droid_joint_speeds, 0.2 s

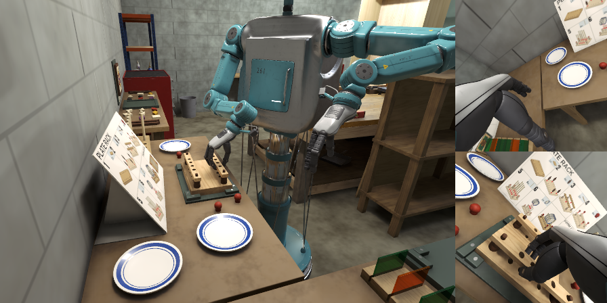R joints 27 8 -70 99 -12 -104 91, 369 -34 79, 0 -3 -100, 89 -46 2, 24, tips 15 27 125, 24 66 125, 6 66 125. L joints 56 88 -72 128 47 -51 55, 401 369 243, 0 0 -100, -100 0 0, 96, tips 15 12 123, 21 -106 124, 4 -106 125. Torso joints 425. Base. Camera 1000 613 516, -67 -63 -39, -69 72 1

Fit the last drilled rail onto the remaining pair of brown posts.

[0.00, 0.00, 0.00, 0.00, 0.00, 0.00, 0.00, 0.65, 0.000, -0.016, 0.000, 0.000, 0.012, 0.000, 0.000, 0.021, 0.000, 0.00, 0.00, 0.00, 0.00, 0.00, 0.00, 0.00, 0.00, 0.000, 0.000, 0.000, 0.000, 0.000, 0.000, 0.000, 0.000, 0.000, 0.000, 0.000, 0.000, 0.00]
